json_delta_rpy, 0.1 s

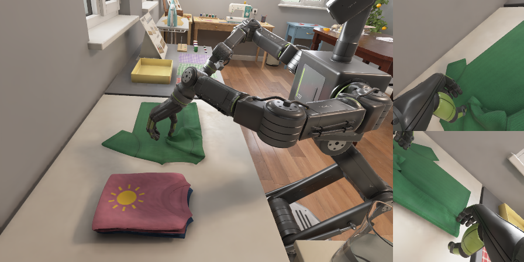R 487 -200 50, -7 0 -100, 100 0 -7, 52, tips 15 13 124, 21 80 125, 4 80 125, -13 81 122, -28 83 109. L 610 102 46, -6 0 -100, -100 0 6, 26, tips 15 -26 124, 21 -67 125, 4 -67 125, -13 -68 122, -27 -69 109. Base. Camera 558 815 495, -7 -85 -52, -100 4 7

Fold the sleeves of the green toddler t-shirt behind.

{"right": {"position": {"x": 2.7, "y": -4.3, "z": 2.9}, "rotation": {"roll": 0.2, "pitch": -0.9, "yaw": 0.0}}, "left": {"position": {"x": 2.1, "y": 0.3, "z": 5.9}, "rotation": {"roll": 0.1, "pitch": -0.9, "yaw": 0.0}, "grip": 0.27}}
